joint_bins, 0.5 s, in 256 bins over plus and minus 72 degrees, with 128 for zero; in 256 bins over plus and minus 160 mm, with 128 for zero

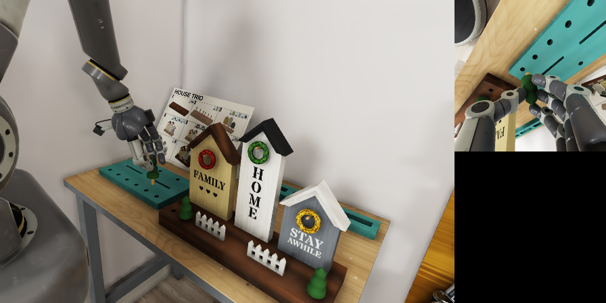R joints -40 33 9 113 -57 42 30, 489 323 132, 34 -15 -93, 68 72 13, 16, tips 0 -19 175, 30 11 177, 0 20 178, -30 9 176. Torso joints 801. Base. Camera 76 -340 492, 69 62 -38, 69 -72 8

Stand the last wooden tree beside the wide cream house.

137 114 120 155 120 105 133 3 128 128 128 128 128 128 128 127 127 128 128 128 128 128 128 128
